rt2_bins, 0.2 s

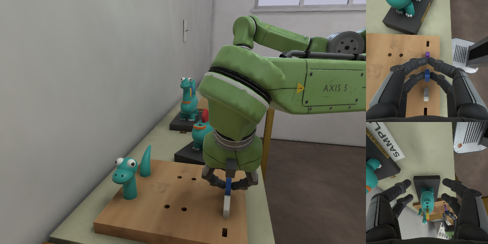R 507 -25 112, 4 38 -92, -99 11 0, 64, tips 18 -40 146, 18 40 147, -18 40 147, -18 -40 146. L 410 350 46, 14 -56 -82, -97 -24 0, 0, tips 18 7 144, 18 -6 144, -18 -10 146, -18 12 146. Base. Camera 318 756 299, 41 -85 -33, -90 -44 1

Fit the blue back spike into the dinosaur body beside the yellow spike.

0 128 128 128 128 128 128 127 128 128 128 128 128 128 128 128 128 128 128 128 128 127 152 128 128 128 255 128 130 129 128 125 129 128 125 129 128 131 129 128 128 128
